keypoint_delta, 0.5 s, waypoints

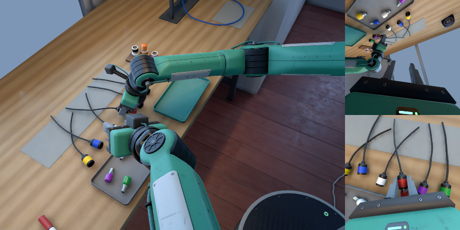R -172 733 587, -42 90 6, 14 0 99, 25. L -123 501 351, -55 51 66, -83 -37 -41, 40. Camera 1578, 0 80 61, 100 0 0

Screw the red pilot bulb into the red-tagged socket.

R501526501502499511499500489 L500500500
